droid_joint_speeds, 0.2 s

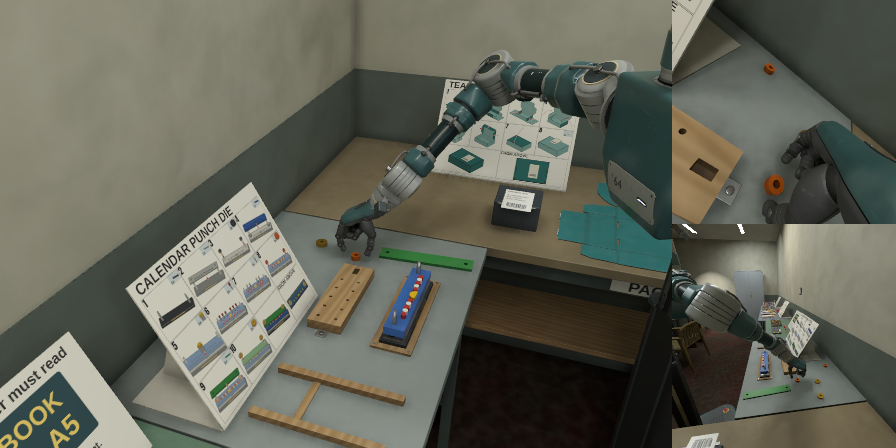R joints 55 77 -97 94 25 -37 90, 474 -451 833, 1 1 -100, 88 -47 0, 30, tips 15 16 124, 15 78 125, 6 44 74, -10 40 66, -21 39 59. Torso joints 793. Base. Camera 676 831 1632, -10 -87 -49, -99 12 0

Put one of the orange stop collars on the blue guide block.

[-0.05, -0.02, 0.00, -0.05, -0.05, 0.05, 0.04, 0.75, 0.000, 0.028, 0.000, -0.002, -0.018, -0.002, 0.000, 0.000, 0.000, 0.000, 0.000, 0.000, 0.000, 0.000, 0.000, 0.000, 0.000, 0.000, 0.00]
